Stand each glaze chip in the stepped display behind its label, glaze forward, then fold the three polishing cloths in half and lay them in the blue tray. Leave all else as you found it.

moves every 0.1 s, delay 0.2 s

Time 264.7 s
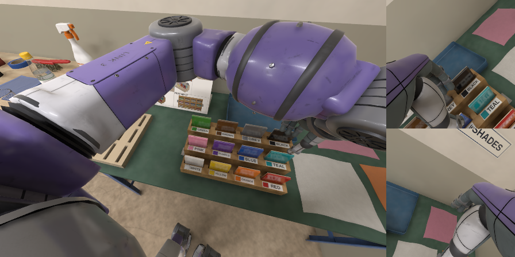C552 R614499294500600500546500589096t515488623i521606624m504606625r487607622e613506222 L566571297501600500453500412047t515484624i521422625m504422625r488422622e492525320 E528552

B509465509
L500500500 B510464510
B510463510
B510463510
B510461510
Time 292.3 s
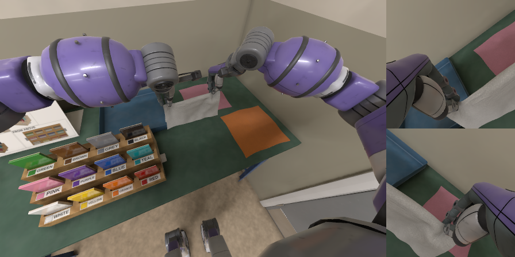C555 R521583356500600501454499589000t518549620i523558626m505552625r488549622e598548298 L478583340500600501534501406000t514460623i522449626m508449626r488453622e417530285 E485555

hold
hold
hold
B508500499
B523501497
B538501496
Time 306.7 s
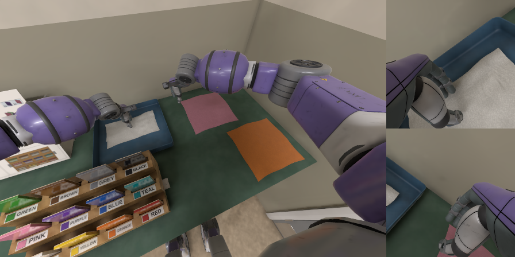C555 R482604370499600500456499590032t515523624i521570625m504570625r487571622e561546316 L422625349502600495540494408032t515476624i521430625m504429625r487430622e398547266 E485555

hold
hold
hold
L500502500
L499504500
L500504500
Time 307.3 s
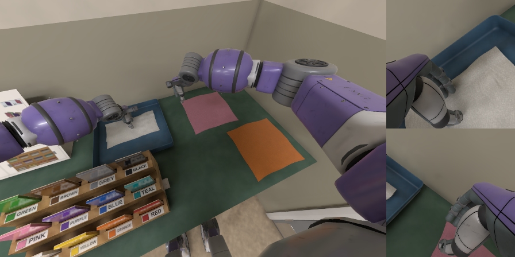C555 R484603371500600500456500590032t515523624i521570625m504570625r487571622e562545316 L422626349502600495540494408032t515476624i521430625m504429625r487430622e398547267 E485555

L500503500
L500503500
L500503500
L500503500
L500503500
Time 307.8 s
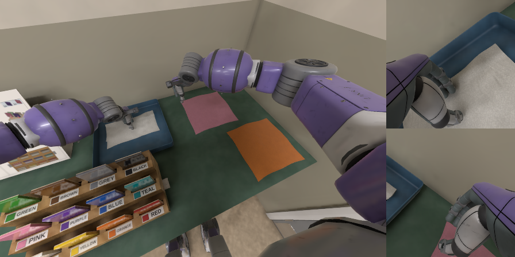C555 R484603371500600500456500590032t515523624i521570625m504570625r487571622e562545316 L422628349502600495540494408032t515476624i521430625m504429625r487430622e399548267 E485555

L500500500
hold
Li501500500m501500500
hold
hold
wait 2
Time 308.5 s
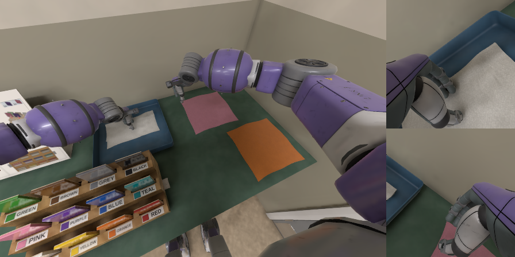C555 R484603371500600500456500590032t515523624i521570625m504570625r487571622e562545316 L422629349502600495540494408031t515476624i521430625m505430625r487430622e399549267 E485555

L500500502
L499500504m499500500
L498500505i499500501
L497500505
L498500505
L498500504
L498501504i500499500
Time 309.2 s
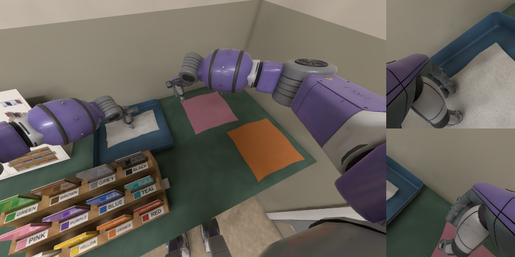C555 R484603371500600500456500590032t515523624i521570625m504570625r487571622e562545316 L421629351502600495540494408031t515476624i521431626m504430625r487430622e400549268 E485555

L498501505
L498500505
L498500504i501498500
hold
L499501501i501499499
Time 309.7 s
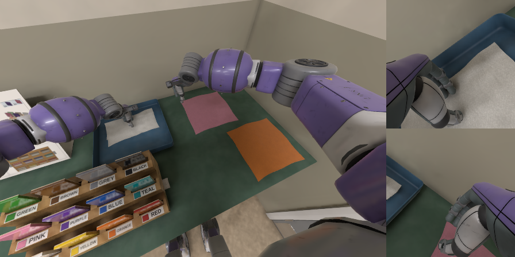C555 R484603371500600500456500590032t515523624i521570625m504570625r487571622e562545316 L420629353502600495540494408031t515476624i521431626m504430625r487430622e401549269 E485555

hold
L500500500
Li500499500
L501500497i499500501m501500500
L502500495
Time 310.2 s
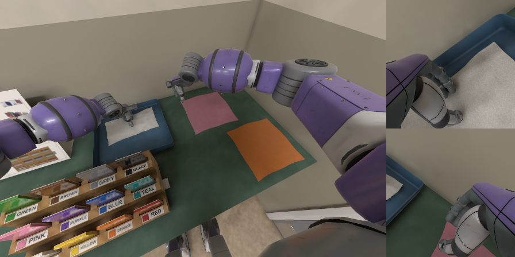C555 R484603371500600500456500590032t515523624i521570625m504570625r487571622e562545316 L420629354502600495540494408031t515476624i522430625m504430625r487430622e402549269 E485555

L503500494
L503500493
L503501493
L503501494
L503500494
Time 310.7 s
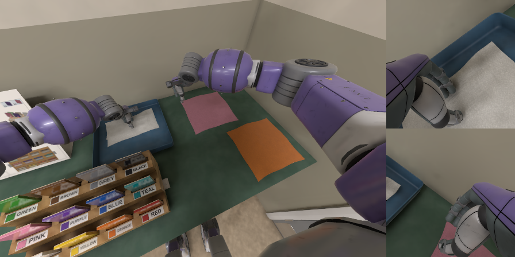C555 R484603371500600500456500590032t515523624i521570625m504570625r487571622e562545316 L421629351502600495540495408031t515476624i521430626m505430625r487430622e400549268 E485555

L503500493
L503501493i501501499
L502501494
L502500494
L503500493
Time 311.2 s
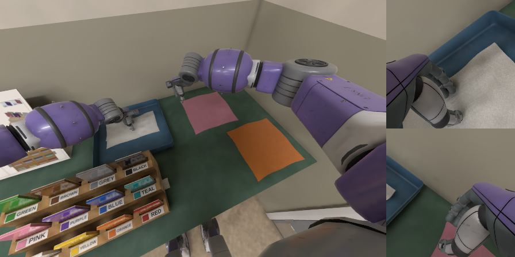C555 R484603371500600500456500590032t515523624i521570625m504570625r487571622e562545316 L423629347502600495540495408031t515476624i521430625m505430625r487430622e398550266 E485555

L503500493
L503500494
L503500494i499499501
L503500494e497497498
Le498496500
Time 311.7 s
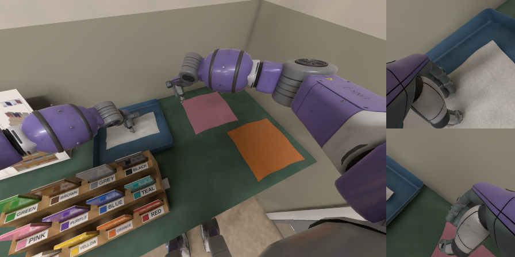C555 R484603371500600500456500590032t515523624i521570625m504570625r487571622e562545316 L425629344502600495540495408031t515476624i522431625m505430625r487430622e397550264 E485555

Li500501500
hold
hold
R495502496i500501500r500499500 L500496500t500499500i500502500m499501500r500501500
R489504491500501500500t500506500i500498500m500498500 L499491499
R484506486t500501500i500499500m500499500 L497487497
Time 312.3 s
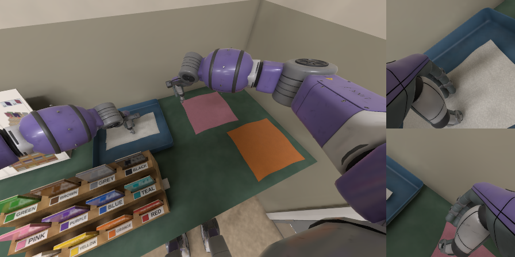C555 R483603370500600500456500590032t515523624i521570625m504570625r487571622e562545316 L425628342502600495540494408031t515476624i521430626m505430625r487430622e396549263 E485555

R479507483500501500500t500504500i500498500m500499500 L493487494
R474509479500502500500t501510498i500494499m500496499 L486492488501500500500i500499500
R469511475501502500500t500499500i500499500m500501500 L481497482502501500500
R468512473501502500500m500501501 L477499478502501501500
R469513473i500503501m500502501 L476499478502500501500
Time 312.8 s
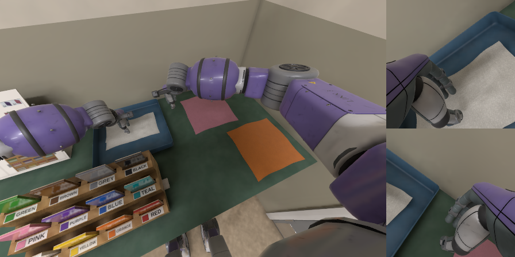C555 R472607361500600500458500591020t516531623i521566624m504567625r487570622e556548316 L421623338502600496539496408029t515475624i521431626m504431625r487431622e392546259 E485555

R470514473501501500500t500497501 L477500479e486493476
R471515474 L479500481501500500500e488492478
R475516477501501501500 L481499483502500500500
R481517483 L484501484
R489521489 L488505488501500501500
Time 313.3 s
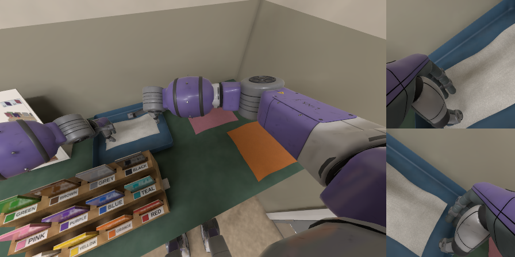C555 R455615347500600501460499592029t515525624i521569625m504569626r487570622e541554314 L408622327501600500539499408030t515475624i521431626m504431625r487431622e384543245 E485555

R497522497 L492508493
R500520500 L496510497
R500514500 L499509499
R500507500 L500505500
hold
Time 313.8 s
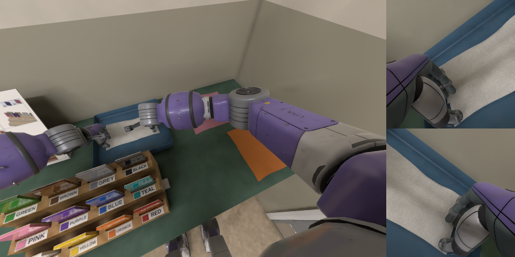C555 R451626343499600502461498592029t515525624i521569625m504569626r487570622e535560311 L403626323500600501539501408030t515475624i521431626m504431625r487431622e382543239 E485555

R500500500
L500501500
hold
R500502500 L500503500
R501505500 L500505500
R500506500 L500506500
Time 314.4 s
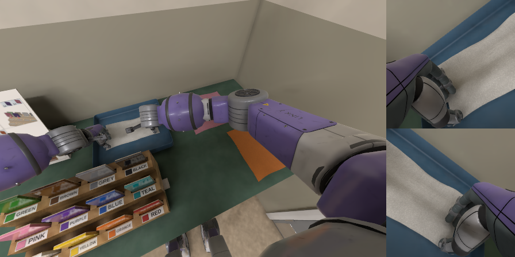C555 R451627343499600502461498592029t515525624i521569625m504569626r487570622e535561310 L403627323500600501539501408030t515475624i521431626m504431625r487431622e382544239 E485555

R500505500 L500505500
R500505500 L500504500
R500505500 L501504500
Lm501500500
hold
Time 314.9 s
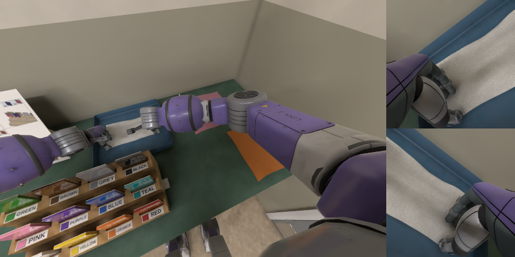C555 R451629343499600502461498592029t515525624i521569625m504568625r487570622e535562310 L403629323500600502539502408029t515475624i521431625m504431625r487431622e382545240 E485555

R501503500m500501500
Li501499500
R500503500 Lt499500500m500499501
L500503499
hold
hold
Lm499499500
Rt499500500
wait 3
L500504499500500500500m500499501
Rm500501501
Lt500499500i500499501
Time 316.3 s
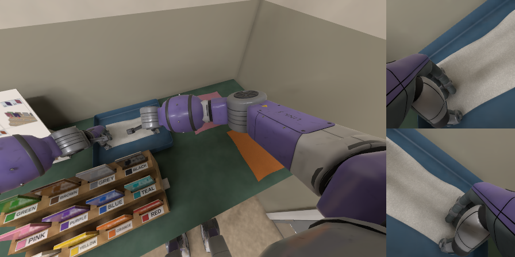C555 R451629343499600502461498592029t515525624i521569625m504569625r487570622e535562310 L403629323500600502539502408029t515475624i521431625m504431625r487431622e382545240 E485555

R500504500t500505500i500495500m500496500r500495500 Lt500495500i500504500m500505500r500506500
Rm500495500
R501504499t500505500i500495500m500495500r500495500 Lt500495500i500506500m500505500r500506500
R501504499t500505500i500495500m500495500r500495500 Lt500496500i500505500m500505500r500506500
Rt500504500i500495500m500495500r500495500 L500505499t500496500i500505500m500505500r500506500
Rt500505500i500494500m500495500r500495500 Lt500495500i500505500m500505500r500506500
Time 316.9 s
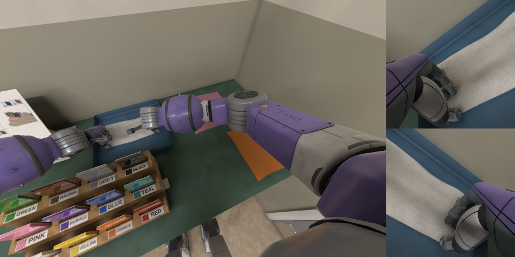C555 R451629343499600502461498592020t515529624i521565625m504564625r487565622e535562310 L403629323500600502539502408021t515471624i521435625m504436625r487437622e382546240 E485555

Rt500505500i500494500m500495500r500495500 Lt500495500i500505500m500505500r500506500
Rt500505500i500494500m500495500r500495500 L501504498t500495500i500505500m500505500r500506500
Rt500506499i500493499m500495500r500495500 Lt500494500i500506500m500505500r500506499
R501504499t501506499i500492499m500495500r500494500 Lt500494500i500506500m500505500r500506499
Rt501506500i500493499m500495500r500494500 L500505499t500493500i500506500m500505500r500505500
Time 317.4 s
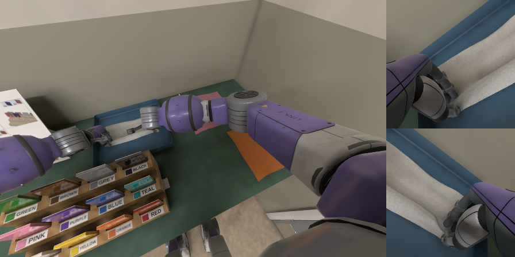C555 R451629343499600502461497592008t514534625i521558626m504557625r487557622e535562310 L403629323500600502539502408008t515466625i521442626m504443625r487446622e382546240 E485555

Ri500494499m500495500r500494500 Lt500491499m500505500
Rt501506500i500494499m500495500r500495500 L500505498t500491499i500501499m500506500r500502500
Ri500497499m500499499 L500504498t500490497i499507498m500502499
Rt501516495i499491497m500496498 Lt501480492i499514495m501504497
Rt503527489i498485494m501493496 Lt503471486i498520492m501507495
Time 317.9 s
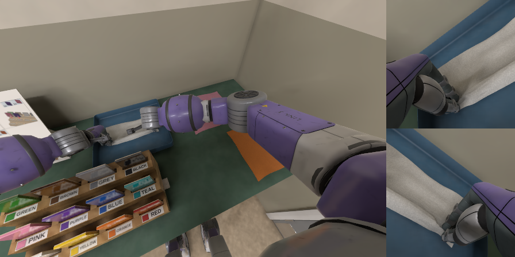C555 R451629343499600502461497592000t515538626i521552626m504551626r487549622e535562310 L403629323500600502539502408000t515461626i521446627m504450626r487453622e382545240 E485555

Rt504533484i498481491m501490495 Lt503472486i498519491m501507496
R501503500t504531485 L500504499
R501503500t505525487
R501504500
hold
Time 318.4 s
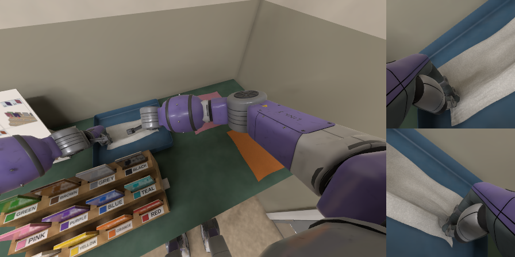C555 R451629343499600502460498592000t513548623i520549625m505550626r487547622e535562310 L403629323500600502539502408000t514453623i522449626m505452624r487453622e382546240 E485555

hold
hold
hold
hold
R501505500
hold
R501504500
hold
hold
hold
hold
hold
hold
hold
hold
hold
hold
hold
hold
hold
hold
hold
hold
R501505500
hold
R501504500
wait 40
R501501500 L500500499
R501497500 L500497499
R500493500 L499493500
R500491501 L499491501t504476488
R499490502 L499490502
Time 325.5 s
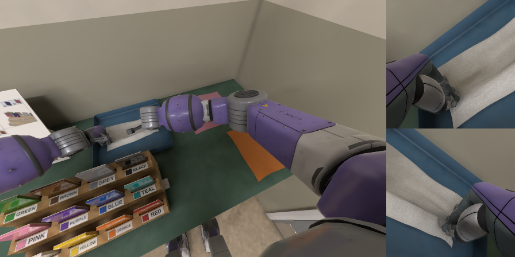C555 R451628343499600502460498592000t513548622i521550625m504551626r487547622e535562310 L403628323500600502539502408000t514453623i521448626m505451624r487453622e382545239 E485555

R499490503 L499490503
R498490503t506522489 L499490504t502489495i499510496m499502499r500496500
R498491504 L499491504t501494497i500507498m499501500
L499495502t501499498i500504498m499499500
R500499501t504514494i499489496m500494497r500504500 Lt500503500i500502500m499498501
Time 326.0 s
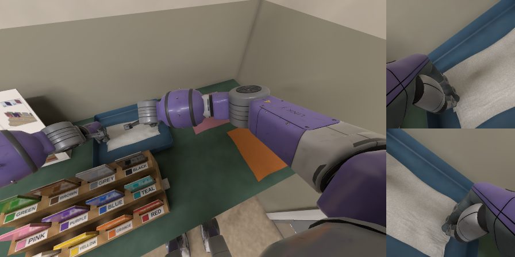C555 R451623344499600502461498592000t513548622i521550625m504551626r487547622e535559311 L403623324500600502539502408000t514453623i522448626m504451625r487452622e381543239 E485555

Lt500501500
Rt504510496i499491496m500495497 L500500500t500499499i499502499
Rt502499500i500498499m500499499
Rt501496501i500501501m499500500 Lm501500500
Rt501497500
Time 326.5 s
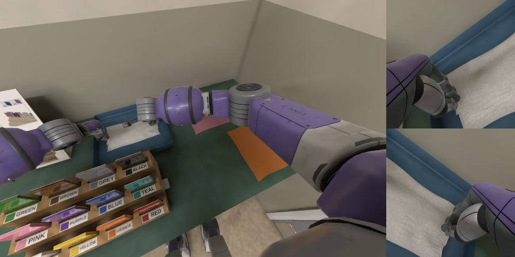C555 R451621345499600502461498592000t513547623i522549625m504551626r487551622e535558312 L403621324500600502539502408000t514456623i522448626m503450625r487449622e381542239 E485555

hold
Rt501501499 Lt500499500i500502500
Ri500499499
Rt501498500i501501500m500502500r500503500 Lt500502500i500499500m500498500r500497500
R500501500501501500500t501485502i502513502m500513502r500509500 L501501500501500501500t500514502i501486503m499487502r499487501
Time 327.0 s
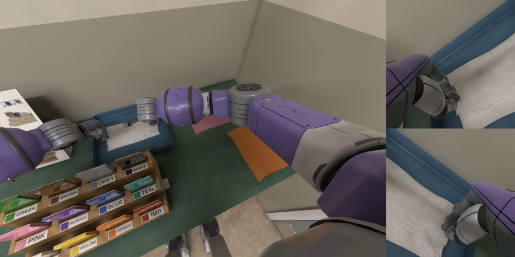C555 R451621345499600502461498592000t513545623i522551626m503551626r487551622e535558312 L402621324500600502539502408000t514456622i522448626m504449626r487449622e381542239 E485555

Rt500471502i501526502m499525501r500525500 Lt500528501i502475501m499477501r500476501
R499501499t500470501i500524501m501523500r500527500 Lt500529501i500472500m500474500r500474500
Rt500480500i499518499m501514498 L501500501t500520500m501484499r501483499
Rt501491499i498508498m501508498 L501501501t501509500i498491498m501491499
R499501500t501498500 L501501500t501502500i499498499
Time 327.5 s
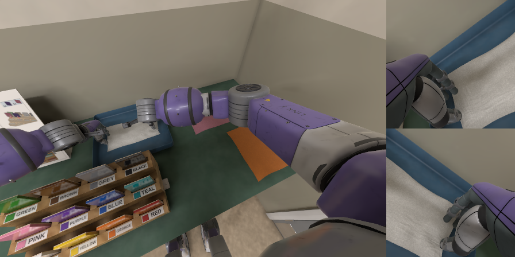C555 R451622345499600503461497592037t513521624i524573628m502572627r487573622e535558312 L403622324499600503539503408036t514479624i523427628m503429627r487427623e381543239 E485555

L501501500r500499500
hold
R499501499t501501500i499500500m501500500 L501501501t501499500
hold
L501501500
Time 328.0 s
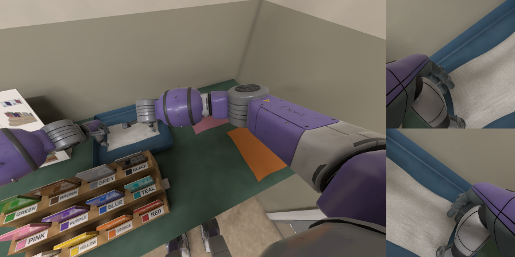C555 R450622345499600503461497592053t514513624i522581626m503580625r487581622e534558312 L403622325499600503539503408053t515488624i522419626m504420626r488419622e382543239 E485555

hold
R499501500 L501500500
L502500501
hold
R500502499 L501503500
R500505499 L500506500
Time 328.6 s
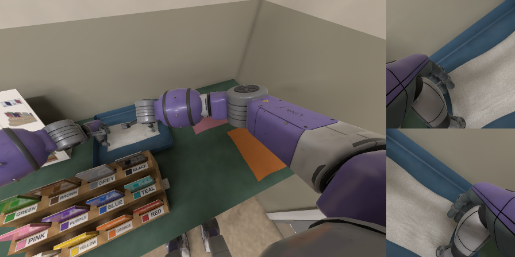C555 R450622344499600503461497592052t515513624i521581626m504580625r487581622e534559311 L404622325499600503539503408052t515487624i522419626m504420626r488419622e382543240 E485555

R500508500 L500508500
R500508500 L500507500
R500507500 L500507500
R500506500 L500506500
R500505500 L500504500
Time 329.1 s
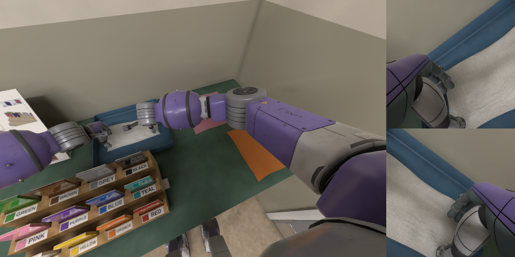C555 R450625344499600503461497592052t515513624i521581626m504580625r487581622e533560311 L404625325499600502539503408052t515487624i522419626m504420626r488419622e382545240 E485555

hold
hold
hold
R500501500 L500502500
R500505500 L500506500
R500507500 L500507500
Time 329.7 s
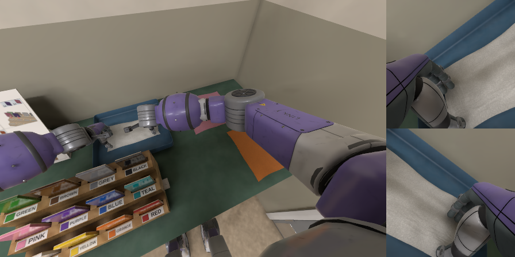C555 R450627344499600503461497592052t515513624i521581626m504580625r487581622e533561310 L404627325499600503539503408052t515487624i522419626m504420626r488419622e383546241 E485555

R500507500 L500507500
R500506500 L500506500
L500507500t500499500
hold
Rt501500501 L499506499
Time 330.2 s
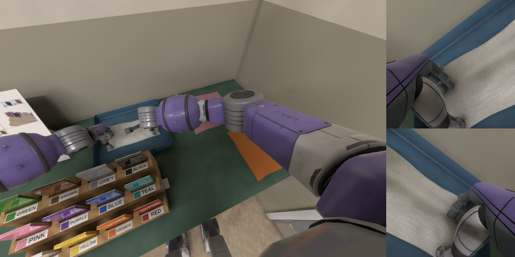C555 R449629345499600503461497592052t514513624i521581626m504580625r487581622e532562310 L404629326499600503539503408053t515487624i522419626m504420625r488419622e383547242 E485555

L499505499
Li499501499
R501505500t501501501 Lt501498501
Rm499501501 L500504499
R500504500
Li500499500
Lm501500499
Rt502500500
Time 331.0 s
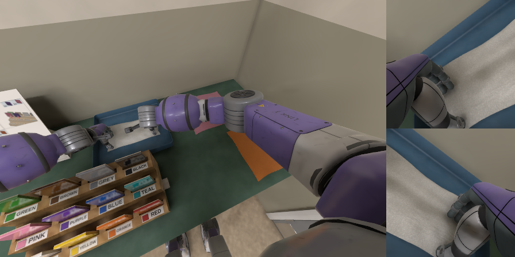C555 R449629344499600502461498592052t514514625i521581626m503581626r487581622e532561310 L404629325499600502539502408052t515487625i521420625m504420626r488419622e383547242 E485555

hold
Rm501500500
Lm499500501
R500505501t501506500i500494500m500494500r500494500 L499505501t500494500i500506501m499505501r500506500
R499505502t500511500i500489500m500488500r500488500 L499505502t500489500i500511501m499510501r500511500
R499505503i500488500m500488500r500488500 L498505503i500512500m500512500r500512500
R499504504t500512500i500488500m500488500r500488500 L497504503t501488500i500513500m500513500r500512500
R499505504t501511500i500494500m500494500r500494500 L498504503t501488500i500507500m500511500r500505500
R499504504t501505500i500495500m500496500r500496500 L498505503t501489500i500506500m500505500r500506500
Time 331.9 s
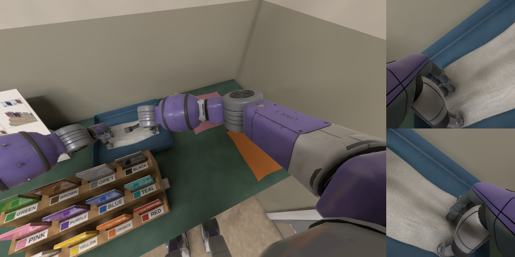C555 R449629345499600502461498592036t514519625i521571626m504570626r487571622e532561310 L404629326499600502539502408037t514481625i521429626m504428626r488429622e383547242 E485555

R499504503t501506500 L498505503t500494499i500504499m500503499r500504500
R499504504t501510497i500493498m500496499r500493500 L497505503t501497499r500505500
R499505504t502519494i500488496m500494498r500492500 L497504504t501488497i500508498m500505499r500508500
R499504504i500490497m500494498 L498504503t502480494i500511497m500507499
R499503503t500505499i500497500m500498500 L498504503t502478493i500512496m500507498
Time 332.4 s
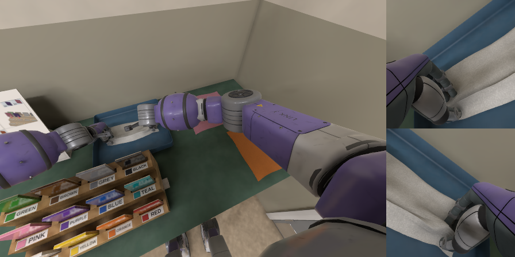C555 R448629347499600502461498592018t515529625i521562625m504562625r487563622e531561310 L403629328499600502539503408018t515471625i521438625m504438625r488438622e384547243 E485555

R499503503t500499500i500500501m500501501 L498503503t501487496i500507498r500503500
R499504502t500498501i500501501r500499500 L499503503t501493498i500504499m500502500
Rm500501501r500498500 L499504503t500496499i500503500m500501501
Rt499498501i500502501 L499505503t500498499i500502500r500502500
R500505501t500497501 Lt500499500i500501500
